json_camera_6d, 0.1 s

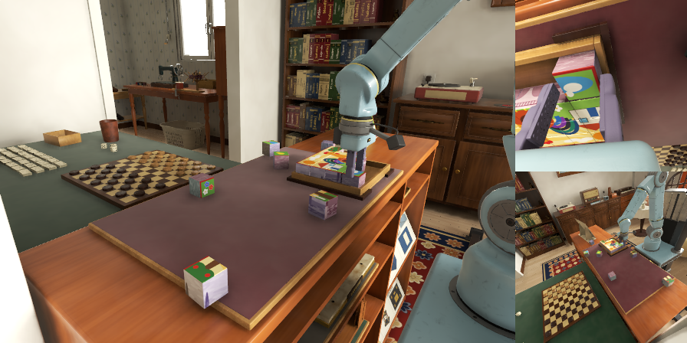R 207 -1 705, -1 94 34, -61 27 -75, 46. Base. Camera 309, 0 -94 -34
{"arm": {"position": [0.207, -0.001, 0.705], "rotation": [0.791, 0.215, -0.572, -0.611, 0.265, -0.746], "gripper": 0.046}, "base": [0.000, 0.000, 0.000]}

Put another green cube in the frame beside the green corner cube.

{"arm": {"position": [0.200, -0.028, 0.707], "rotation": [0.827, 0.198, -0.526, -0.562, 0.278, -0.779], "gripper": 0.046}, "base": [0.000, 0.000, 0.000]}
